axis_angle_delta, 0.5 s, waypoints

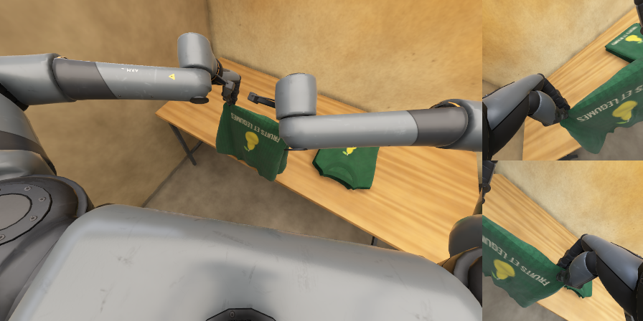R 471 -77 391, -1 0 -100, 92 -38 -1, 2, tips 13 35 124, 24 53 126, 6 55 126, -13 46 120. L 555 114 392, -1 0 -100, -93 38 0, 0, tips 13 -39 123, 24 -49 125, 6 -53 125, -13 -47 121. Base. Head 9 62. Camera 114 10 794, 46 7 -88, 16 -99 0

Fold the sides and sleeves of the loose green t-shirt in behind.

right position: 0.0 0.0 -4.7; rotation: 0.16 0.07 0.99 0.4; gripper: 0.0; thumb: 1.0 4.0 -2.2; index: -0.2 -2.8 -1.4; middle: 0.0 -1.5 -0.8; ring: 0.1 -0.4 -0.2
left position: 0.0 0.0 -4.7; rotation: 0.10 -0.25 0.96 0.4; gripper: 0.1; thumb: 0.9 -3.8 -2.2; index: -0.2 2.4 -1.3; middle: 0.0 1.4 -0.8; ring: 0.0 0.0 0.0
base: 0.0 0.0 0.0
head: 0.0 -0.3
